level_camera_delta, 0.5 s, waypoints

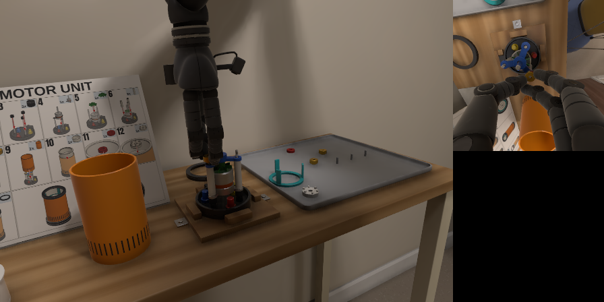R -52 169 500, 1 100 0, 22 0 -98, 0, tips 0 -14 176, 15 18 178, -15 -5 171. Base. Camera 307, -2 32 95, 100 7 0

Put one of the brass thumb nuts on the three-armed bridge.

R500500503501551500500t500498500i500502500m500502500 B500500500
